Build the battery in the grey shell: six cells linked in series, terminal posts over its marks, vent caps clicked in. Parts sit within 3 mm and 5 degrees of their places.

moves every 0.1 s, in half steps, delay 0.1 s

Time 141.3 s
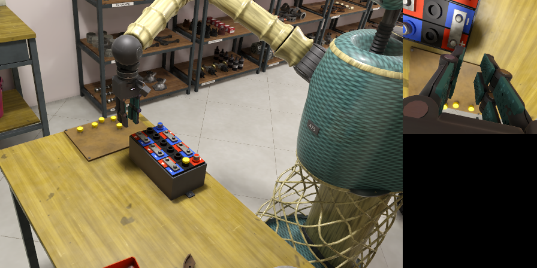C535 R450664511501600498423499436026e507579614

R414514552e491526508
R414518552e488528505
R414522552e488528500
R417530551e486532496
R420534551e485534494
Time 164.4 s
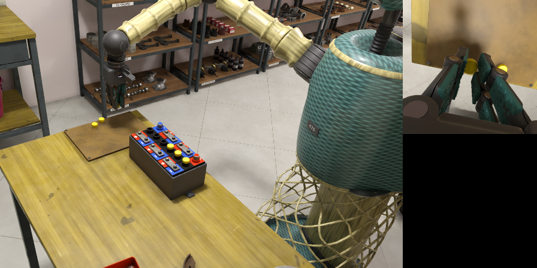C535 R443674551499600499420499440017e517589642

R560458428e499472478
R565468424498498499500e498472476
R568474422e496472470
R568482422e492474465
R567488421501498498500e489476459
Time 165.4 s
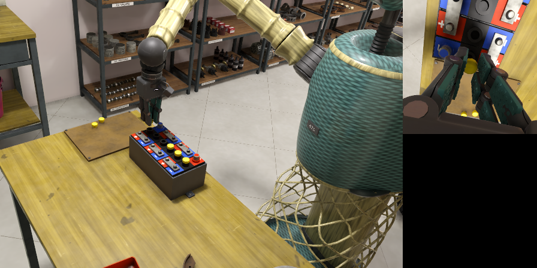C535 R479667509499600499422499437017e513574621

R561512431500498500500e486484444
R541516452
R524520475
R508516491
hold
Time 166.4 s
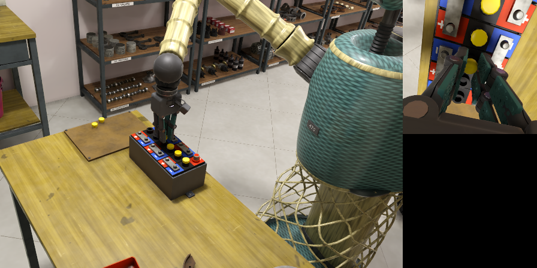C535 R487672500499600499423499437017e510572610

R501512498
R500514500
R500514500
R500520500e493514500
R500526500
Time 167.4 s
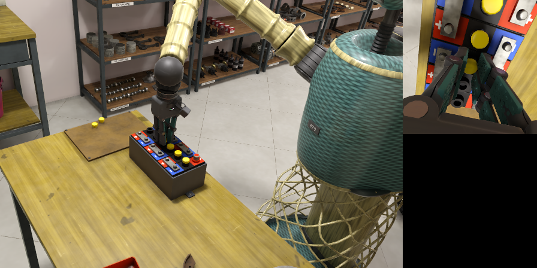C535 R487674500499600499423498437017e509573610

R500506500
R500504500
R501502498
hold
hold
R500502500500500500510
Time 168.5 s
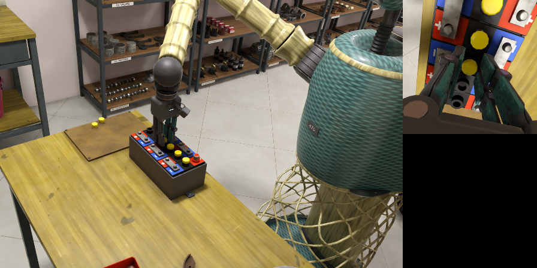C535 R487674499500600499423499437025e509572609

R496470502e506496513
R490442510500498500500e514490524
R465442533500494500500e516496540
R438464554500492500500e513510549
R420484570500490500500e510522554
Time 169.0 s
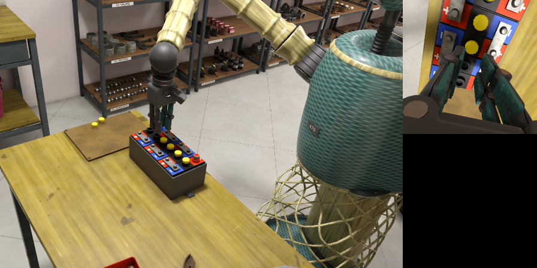C535 R480663506500600499425499434025e512572618

R418494573500490500500e508526551
R421500572500490500500e504526544
R420502570502490501500e503526539
R420508570502492501500e503528534
R421512572502492501500e502528529
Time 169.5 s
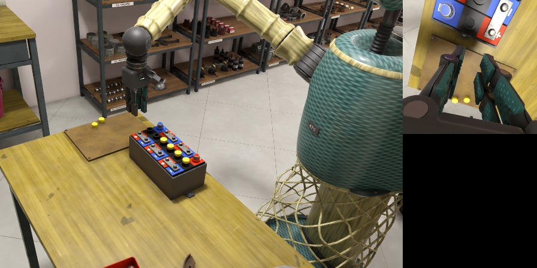C535 R457663526500600499432499427025e514580630

R419514571502490501500e501528526
R420520570501490503500e499528522
R423530569501490503500e495530516
R424536567500490500500e493532512
R429548563500490500500e489536507
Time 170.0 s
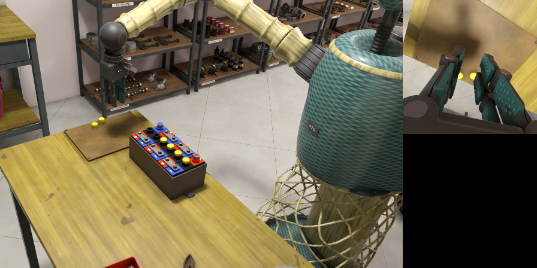C535 R435670546500600499439499421025e513588635

R437562556501492503500e487534502
R450576543501492503500e485538498
R464582530501490503500e482542494
R480574518502492501500e487534495
R494554506
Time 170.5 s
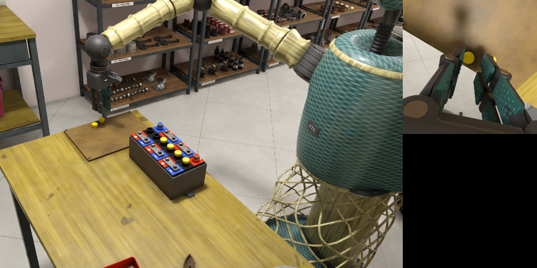C535 R423690557500600499445499416025e509599635

R501526498501498503500
hold
hold
hold
R501512498500500500504
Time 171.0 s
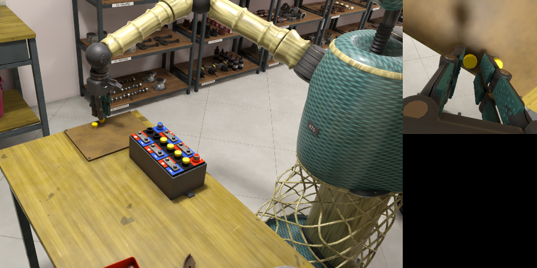C535 R423693557499600499446499416025e508600635

R501522498
R501522498
R500516500
R500508500
hold
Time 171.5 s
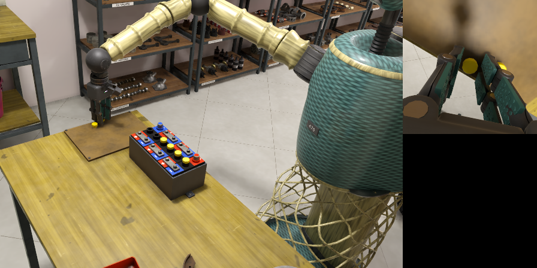C535 R423698557499600499446499416029e507601634

R501498498
hold
R501498498500500500471
hold
hold
hold
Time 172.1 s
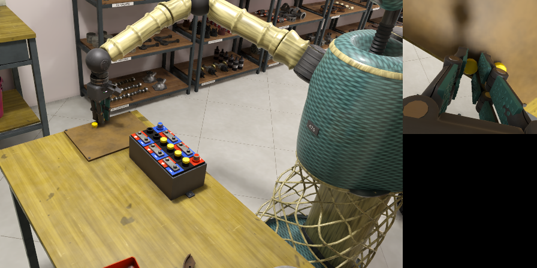C535 R423698557499600499446499416017e507601634

hold
hold
R501474498
R505448496500502500500e508484507
R517420487500506500500e514476512
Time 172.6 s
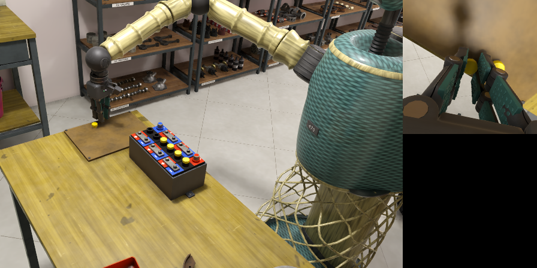C535 R423693557499600499445499416017e508599634

R528410475500510500500
R546414460500512500500
R562428446501512498500
R571444437501510498500e510466494
R579458432501510498500e508472493
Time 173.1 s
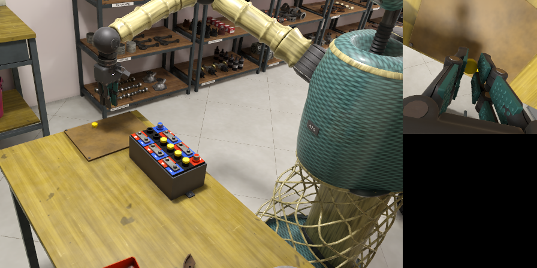C535 R436672545499600499437499422017e513588635

R581472431498512499500e506472490
R583480428498512499500e503470483
R583486428499510497500e500474477
R584490426501510498500e496474470
R584496426500512500500e497472466
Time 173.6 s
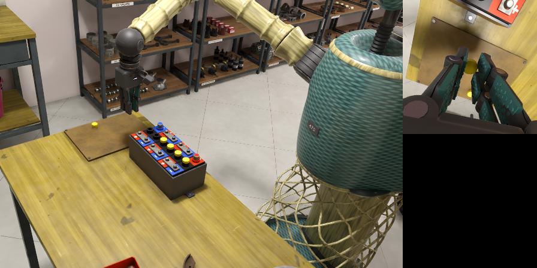C535 R459667526499600500430499429017e513581630

R584498426498512499500e494474462
R583504428498510499500e492478458
R575510435498510499500e491480456
R555520453499508497500e491490464
R531522474e491502479
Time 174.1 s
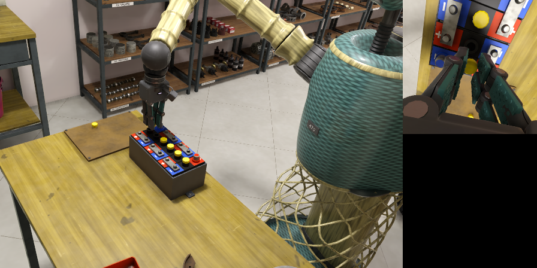C535 R479669509499600499423499436017e512574619

R513516489498502499500
R504506498
hold
hold
R498504499
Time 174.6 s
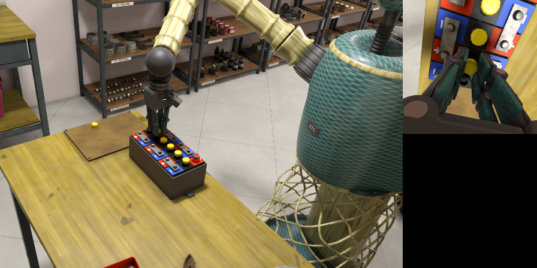C535 R481671508500600499423499437017e511575618

R498510499
R500512500
R503512499
R503514499
R500516500
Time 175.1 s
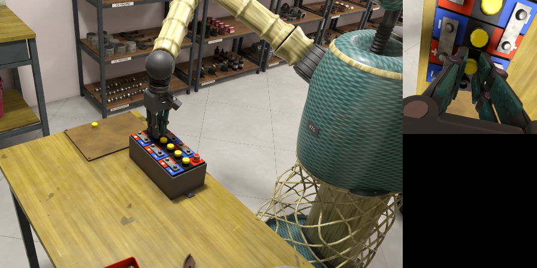C535 R481673508499600499423499437017e510575617

R500520500
R500526500
R500534500
R500540500e489520496
hold
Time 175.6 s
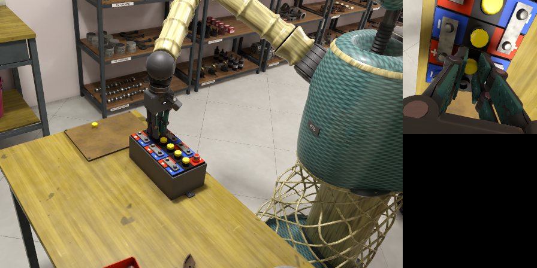C535 R481674508499600499423498437017e510576617

R500536500
R500522500
R500506500
R501504498
R501502498
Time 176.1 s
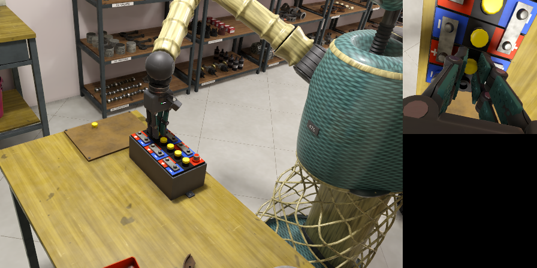C535 R481674508499600499423499437017e510575617

hold
hold
R501502498500500500510
R501502498500500500509
hold
R500500500
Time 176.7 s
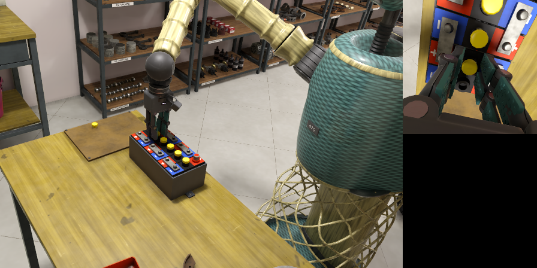C535 R481674508499600499423499437026e510575617

hold
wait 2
R497470501e506496510
R489440507e513488517
R460442525e515490525
R430462545e509506528
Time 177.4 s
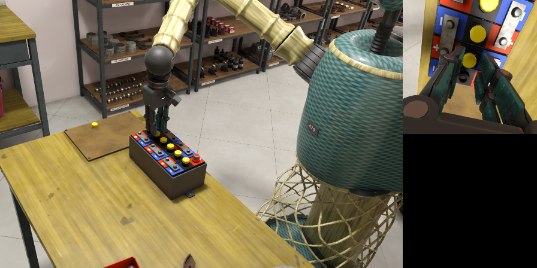C535 R477665510499600499423498437026e513574620

R412484556e503520532
R406496559e498526527
R409502558e496524519
R409508558e495524513
R409514558e492524509
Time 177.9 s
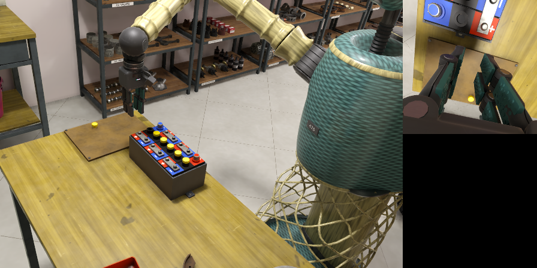C535 R452663526500600499423499437026e512580627

R409520558e490526506
R411528557e488528500
R415538555e486532496
R421550549e482536494
R428564544e478540490
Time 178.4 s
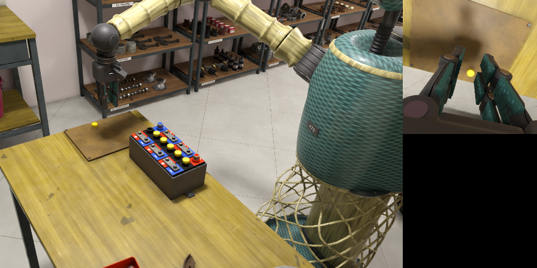C535 R430670540500600499422499437026e509589627

R443582534e479542488
R461590524e479544488
R480574511e486534492
R494554506e492524498
R500528500
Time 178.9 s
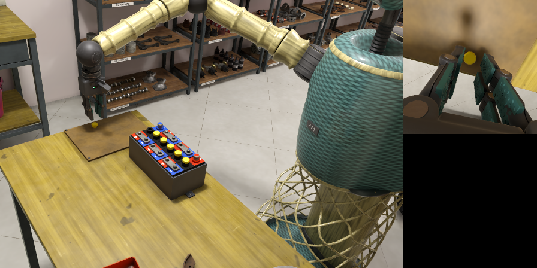C535 R418691547500600499422499437026e504598625

hold
R501500498
hold
R501502498500498500503
R501512498
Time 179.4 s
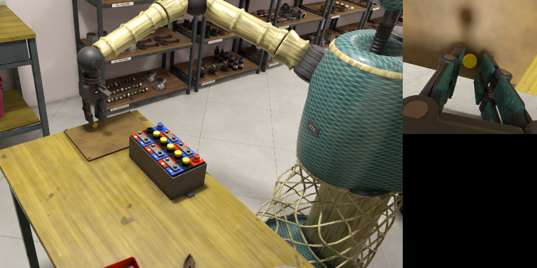C535 R418693548499600499423499436026e504599625

R501520498500500500500
R501522498
R503518499
hold
R500500500
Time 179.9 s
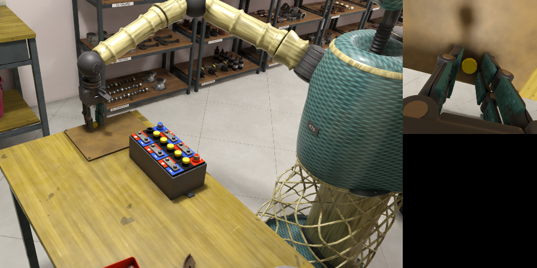C535 R419698548500600499423499436029e503601624

hold
hold
R501500498500500500471
hold
R501498498
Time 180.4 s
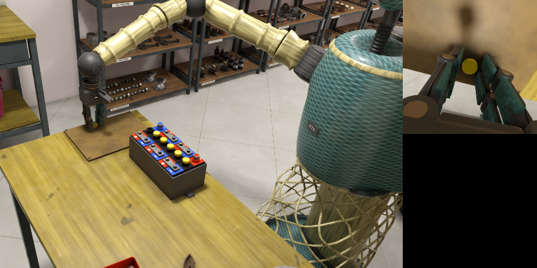C535 R418698548500600499423499436024e503601624

hold
hold
hold
R501478498
R504454498
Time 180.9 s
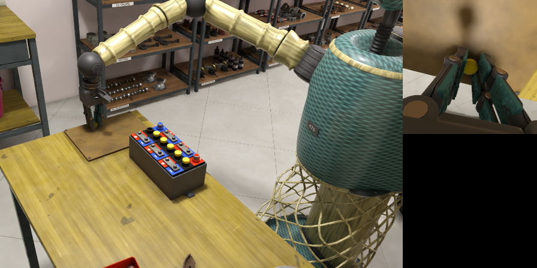C535 R418698547500600499423499436017e503600624

R511430493e511474509
R521416487e515468513
R538418478e518462513
R553426468e521460512
R567440460e519464511
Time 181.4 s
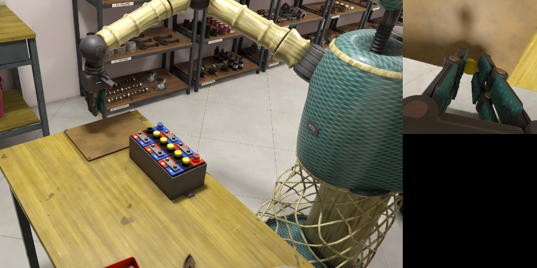C535 R425678544499600499423498436017e508590627

R574454455e517466507
R581468452e515470506
R584476451e512476503
R586482451e510478499
R587490449e507478495
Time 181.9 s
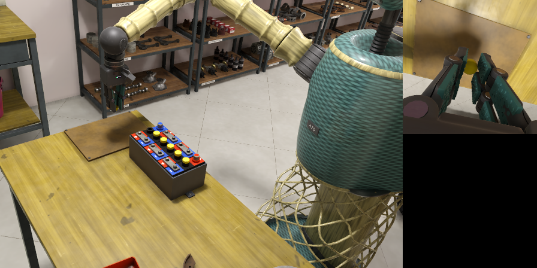C535 R446668532499600499423498436017e512582629

R588494447e505478491
R586500448e503482488
R581504452e500484484
R575510458e498488483
R552518470
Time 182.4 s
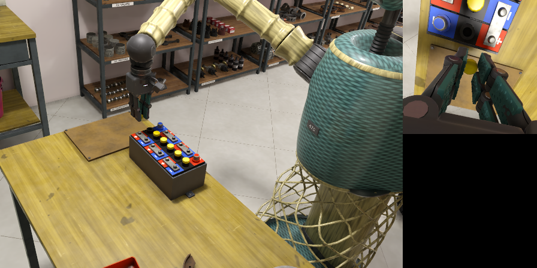C535 R469667519499600499423499436017e513577625

R528522484
R510516494
hold
hold
hold
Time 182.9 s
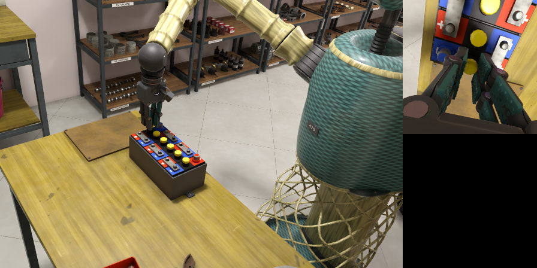C535 R474671515500600499423499436017e512577624

R498504499
R498508499
R500512500
R501512498
R501512498
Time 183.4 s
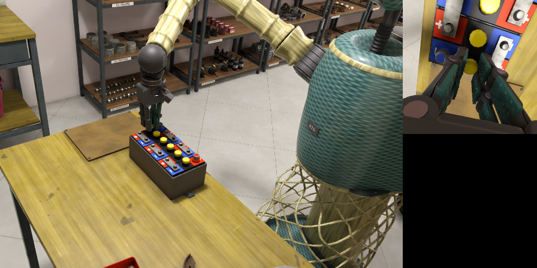C535 R474673515500600499423499436017e512578623

R500514500
R500518500e496510500
R500526500e494514499
R500532500e492514498
R500538500e490516497
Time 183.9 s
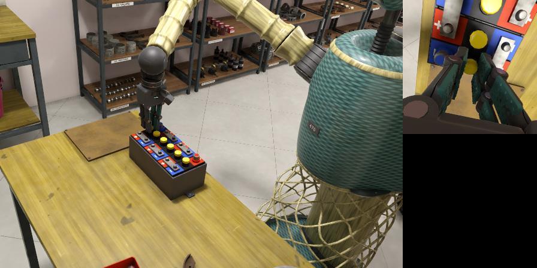C535 R474674515499600499423498436017e511578623

hold
R500534500
R500520500
R501504498
R501502498
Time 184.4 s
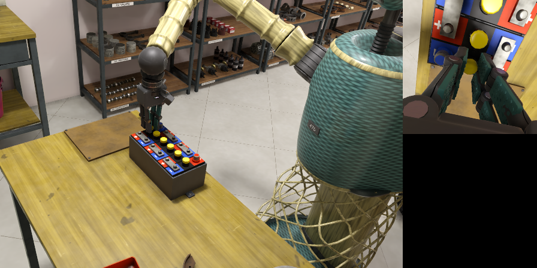C535 R474674515499600499423499436017e511578623

hold
hold
R501502498500500500510
R501502498500500500508
hold
